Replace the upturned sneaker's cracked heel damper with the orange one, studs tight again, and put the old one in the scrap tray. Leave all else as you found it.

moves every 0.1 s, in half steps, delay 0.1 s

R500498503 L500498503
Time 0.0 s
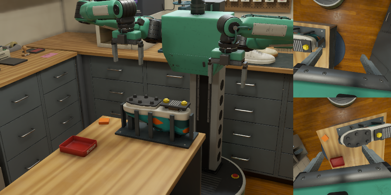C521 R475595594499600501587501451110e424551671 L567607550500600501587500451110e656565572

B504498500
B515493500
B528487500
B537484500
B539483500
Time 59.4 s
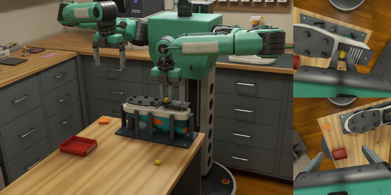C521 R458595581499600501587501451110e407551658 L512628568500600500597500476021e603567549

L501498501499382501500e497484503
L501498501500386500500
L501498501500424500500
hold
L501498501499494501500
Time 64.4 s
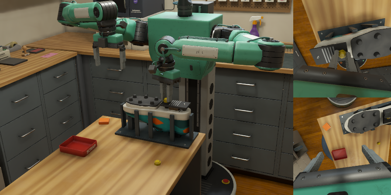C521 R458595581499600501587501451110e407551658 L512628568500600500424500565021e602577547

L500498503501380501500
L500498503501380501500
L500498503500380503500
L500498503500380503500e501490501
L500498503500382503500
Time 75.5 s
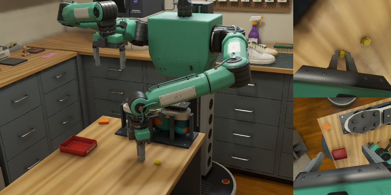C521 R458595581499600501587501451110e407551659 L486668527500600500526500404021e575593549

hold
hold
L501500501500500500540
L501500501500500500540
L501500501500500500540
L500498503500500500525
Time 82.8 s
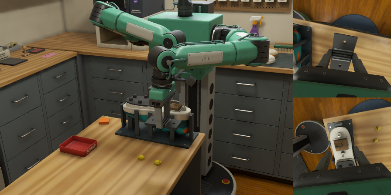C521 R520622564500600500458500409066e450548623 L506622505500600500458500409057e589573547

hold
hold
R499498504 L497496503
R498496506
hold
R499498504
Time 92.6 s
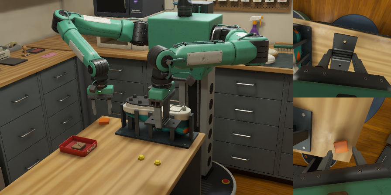C521 R442657607500600500400500502056e394562677 L505622505500600500458500409057e589573547

R506534505500500500500
R504540504
R503532503
R503520503
R503508503
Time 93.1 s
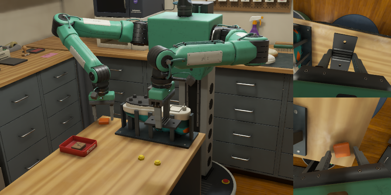C521 R443665607500600500400500502064e394567674 L505622505500600500458500409057e589573547

hold
hold
hold
R501498501500500500476
hold
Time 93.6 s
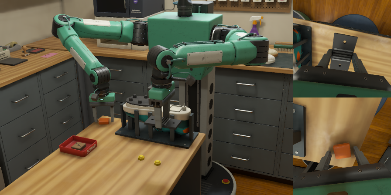C521 R444667608500600500400500502062e394568674 L505622505500600500458500409057e589573547

hold
hold
R501488501
R501472501
R501444501500494500500e502468513
R504412501500484500500
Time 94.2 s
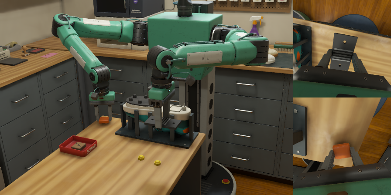C521 R444664607500600500400500502045e394567675 L505622505500600500458500409057e589573547

R508392497500476500500
R514388496500472500500
R525388490500470500500e516450503
R536394484500470500500
R554406473501470501500
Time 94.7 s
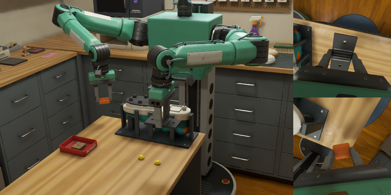C521 R446638606500600500402500481045e396554680 L505622505500600500458500409057e589573547

R570424463500470500500
R586446454500468500500
R595468450500470500500e553478413
R600484447500470500500e558486407
R602492448499470499500e561496410
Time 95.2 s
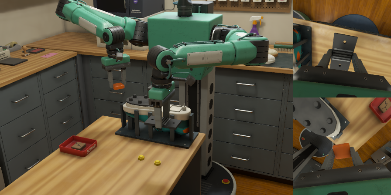C521 R465621596500600500411500454045e406545665 L505622505500600500458500409057e589573547

R602498448499470499500e563506411
R600498447499470499500e568506414
R600498447499470499500
R599498449499470499500
R598500450499470501500
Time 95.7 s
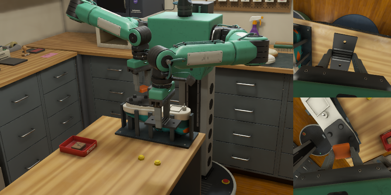C521 R492620581500600500427500431045e424544642 L506622505500600500458500409057e589573547

R599498449499470501500
R593500452499470499500
R584498457499470499500
R559504469499474499500e556518464
R532512485499480499500
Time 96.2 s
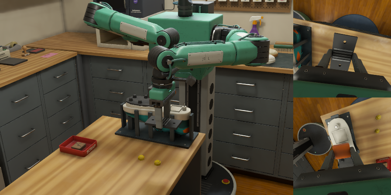C521 R517620567500600501449500414045e445549625 L506622505500600500458500409057e589573547

R510516498499488499500
hold
R497500503500498500500
hold
hold
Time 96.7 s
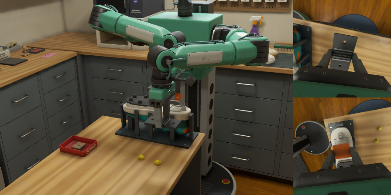C521 R521623565500600500458500409045e449551622 L505622505500600500458500409057e589573547

R497518503
R495536503
R496542502
R499534501
R499524504
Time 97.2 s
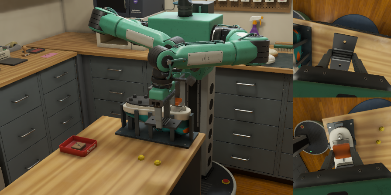C521 R521629565500600500458500409045e448554621 L506622505500600500458500409057e589573547

R499514504
R500510503
R500510503
R500506503
R499502504
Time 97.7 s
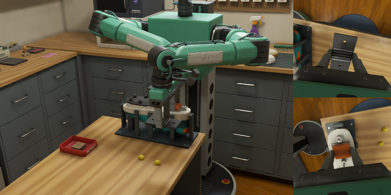C521 R521634565500600500458500409045e448557620 L506622505500600500458500409057e589573547

hold
hold
R500498503500500500500
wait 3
R497498503500500500513
hold
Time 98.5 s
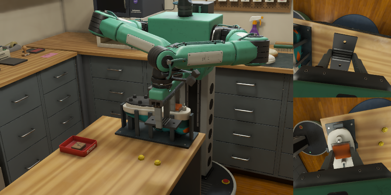C521 R521634565500600500458500409047e448557620 L506622505500600500458500409057e589573547

hold
R500498503
R500492503
R500476503
R493452507
R475428516
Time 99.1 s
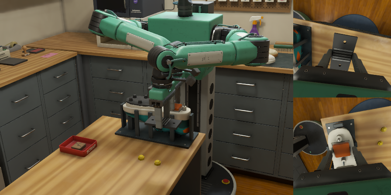C521 R521631565500600500458500409058e448556621 L506622505500600500458500409057e589573547

R451426526 L499496510
R422452537 L501498523
R399478547 L505500542
R392490549e413494562 L510500567
R394492550e418496566 L514502587
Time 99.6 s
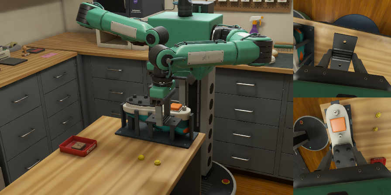C521 R502619573500600500458500409058e434549631 L507622511500600500458500409057e592573547

R397492550e422500570 L516502597
R395494549 L518502601
R392492549 L518502601e530496502
R392492549 L516504597
R394492550 L512502586
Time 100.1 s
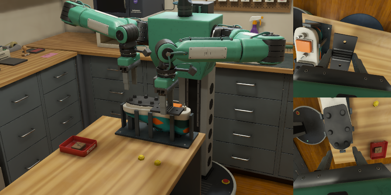C521 R474617585501600500458500409058e413549651 L511624536500600499458499409057e603573548

R399494547 L511500566
R409494542e456510574 L508500545
R427494534 L504500525
R452496524 L504498511
R474498514 L502498504
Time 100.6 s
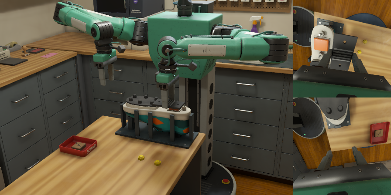C521 R451616596501600500458500409058e399552672 L513624548500600500458500409057e606572548

R489498506
hold
hold
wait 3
L501500501
hold
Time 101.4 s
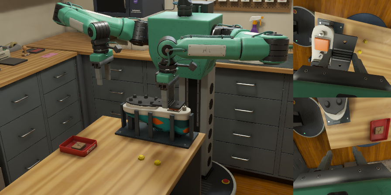C521 R448616597500600500458500409058e398553675 L513624548500600500458500409057e606572548

hold
hold
L508498512
L514498526
L524498545
L529498561
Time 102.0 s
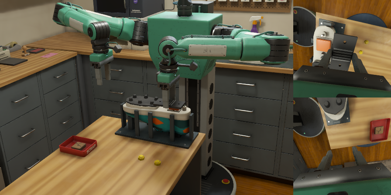C521 R448616597500600500458500409058e398553675 L514624551500600500458500409057e607573548

L528500562e519498503
L525504554e516496503
L516508533
L508512515
L503510505
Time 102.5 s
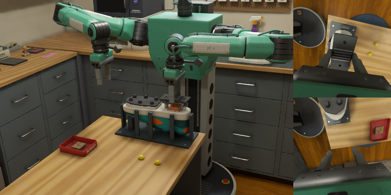C521 R449616597500600500458500409058e398553675 L520625564500600500458500409057e612572549

hold
hold
hold
L500500503
L500504503
L500506500
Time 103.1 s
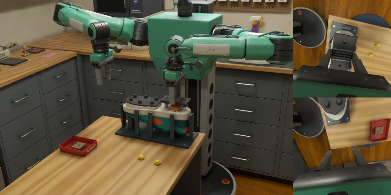C521 R449616597500600500458500409058e398553675 L521627564500600500458500409057e612573549

L500508500
L500508503
L500508503
L500508503
L500508503
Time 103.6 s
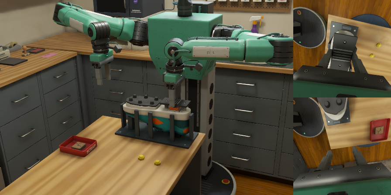C521 R449616597500600500458500409058e398553675 L520630564500600500458500409057e612574549

L500508503
L501508501
hold
L501502501
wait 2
L501498501
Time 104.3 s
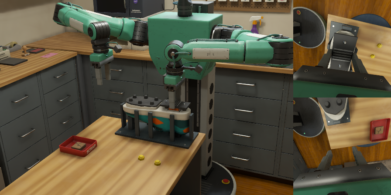C521 R449616597500600500458500409058e398553675 L520632564500600500458500409057e612575548

hold
hold
hold
L500498503500500500512
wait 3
L501494501
L501480501
